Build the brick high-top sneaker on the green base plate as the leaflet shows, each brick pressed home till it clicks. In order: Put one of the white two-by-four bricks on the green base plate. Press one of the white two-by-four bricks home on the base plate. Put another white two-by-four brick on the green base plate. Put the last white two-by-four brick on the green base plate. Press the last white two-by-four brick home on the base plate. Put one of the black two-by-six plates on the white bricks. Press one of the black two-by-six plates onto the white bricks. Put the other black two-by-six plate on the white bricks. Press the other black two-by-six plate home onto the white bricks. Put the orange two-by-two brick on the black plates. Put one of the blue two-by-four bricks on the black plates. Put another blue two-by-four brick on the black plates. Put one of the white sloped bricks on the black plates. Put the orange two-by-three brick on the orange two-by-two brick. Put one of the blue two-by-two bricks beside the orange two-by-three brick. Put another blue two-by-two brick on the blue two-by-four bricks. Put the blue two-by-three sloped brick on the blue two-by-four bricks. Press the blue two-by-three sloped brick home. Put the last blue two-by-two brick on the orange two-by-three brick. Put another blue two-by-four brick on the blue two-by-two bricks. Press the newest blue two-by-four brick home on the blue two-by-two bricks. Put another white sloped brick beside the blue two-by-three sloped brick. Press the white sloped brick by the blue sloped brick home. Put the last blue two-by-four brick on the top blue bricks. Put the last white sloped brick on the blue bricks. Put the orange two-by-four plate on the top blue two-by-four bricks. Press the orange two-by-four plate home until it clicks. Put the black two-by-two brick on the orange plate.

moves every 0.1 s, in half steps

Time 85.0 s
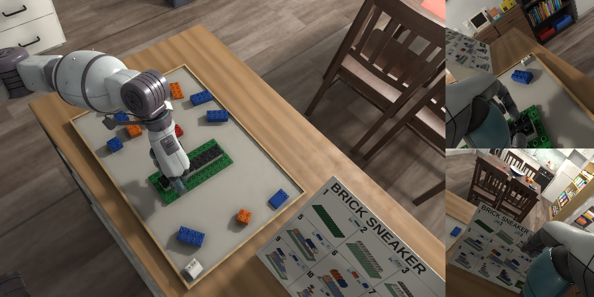C559 R554623246499600500582501557119t521486652i530630654m506630655e505648154 L490704343500600500437500577013t524466634i527420635m509444580e380687409

L500508500
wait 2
L500502500
L500496500
L504496501500498500500
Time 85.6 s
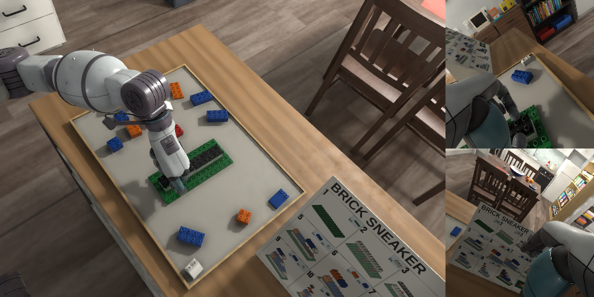C559 R554623246499600500582501557119t521486652i530630654m506630655e505648154 L490703343500600500437500577013t524466634i527420635m509444580e380687409

L506496502500496500500
L506502502
L502506501
L501506498500498500500t502490496m500500499
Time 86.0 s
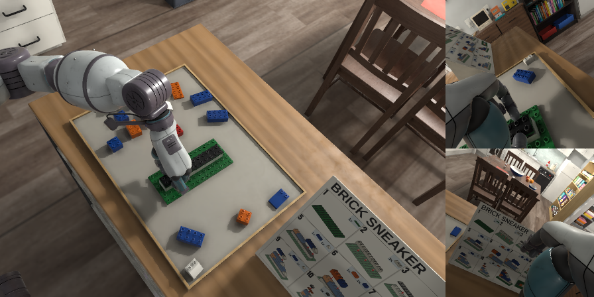C559 R554623246499600500582501557119t521486652i530630654m506630655e505648154 L491704343500600500435500576013t524466634i527420635m509444580e381687409

L501504498500496500500
L500504500500502500500
L497504505500508500500
L498506503500504500500
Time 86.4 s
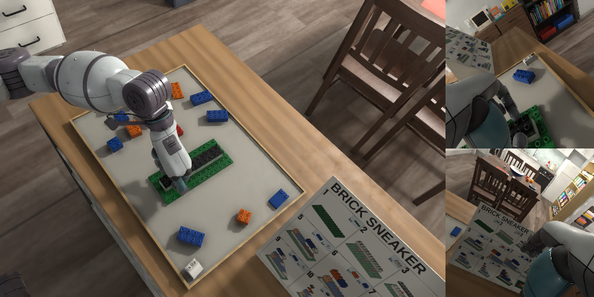C559 R554623246499600500582501557119t521486652i530630654m506630655e505648154 L491704344500600500436500577013t525466634i527420635m509444579e381687409

L500508500500498500500
hold
L501506498500498500500
hold
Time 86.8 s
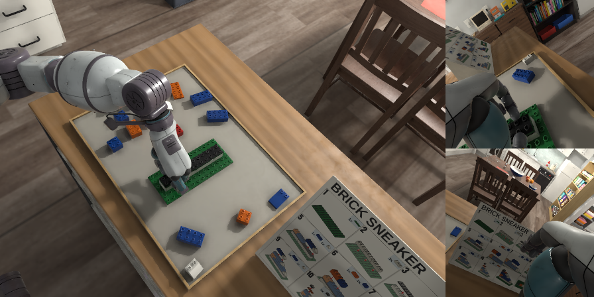C559 R553623246499600500582501557119t521486652i530630654m506630655e505648154 L491704344500600500435500576013t525466634i527420635m509444579e381687409

hold
L500504500t501493498i500507498
Lt500498499i500502499
L500502500t500501500i500499500
hold
L502500501t500502500i500499500
L500498500i500498500
L500486500t500504500i500496500
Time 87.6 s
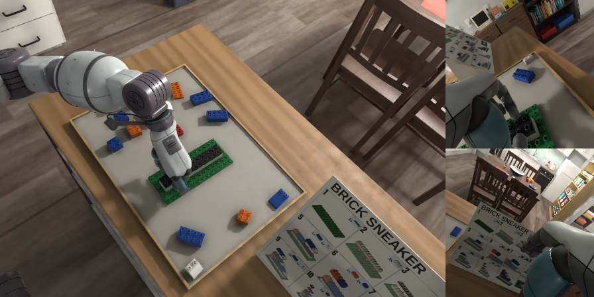C559 R554623246499600500582501557119t521486652i530630654m506630655e505648154 L491704344500600500435500576016t524468634i526419635m509444579e381687409

L503478499t500505500i499494500m500501504
L519482496t500503500i499495500m500500507
L533494494m500500507
L543502493m500500508
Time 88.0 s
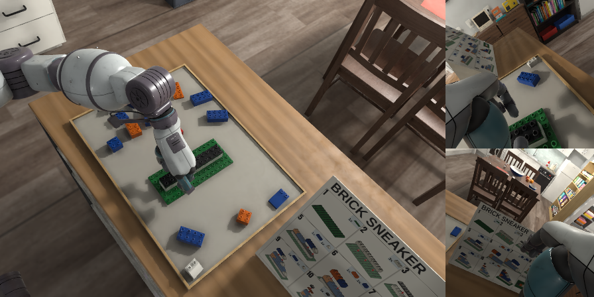C559 R553623246499600500582501557119t521486652i530630654m506630655e505648154 L495701343500600500435500576023t524472633i526413635m509445585e385685408

L542504492m500501506
L525506495m500501505
L508510498m500500503
L499514502e494500501
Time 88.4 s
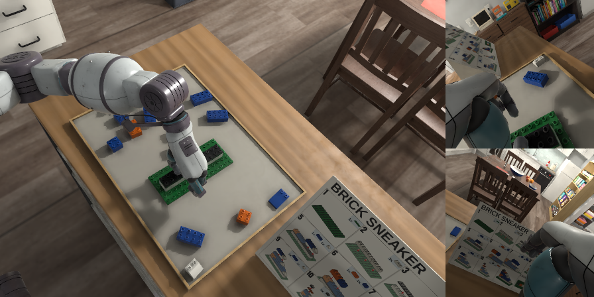C559 R554623246499600500582501557119t521486652i530630654m506630655e505648154 L501702342500600500435500576022t524471633i526413635m509446592e390686406

L499518502
L500522500
L501526498
L501532498
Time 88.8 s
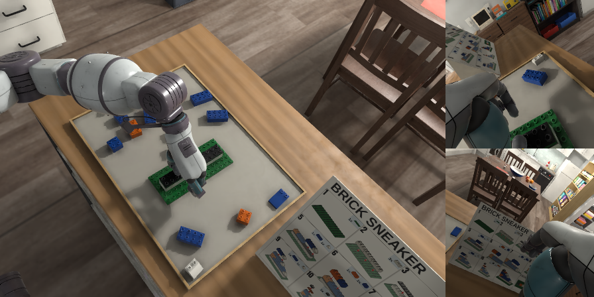C559 R553623246499600500582501557119t521486652i530630654m506630655e505648154 L500703342500600501435500576020t524470631i526413635m509445592e389685406

L501536498t501502503
L503540499
L503544499t501503505
L505548496t501504506
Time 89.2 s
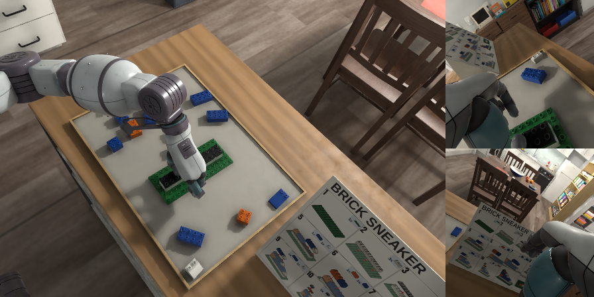C559 R553622246499600500582501557119t521486652i530630654m506630655e505648154 L500704342500600502435499576020t523469629i526413635m509445592e389686406

L506552495t502505507
L504554498
L502552501t502506508
L504552498t503507509
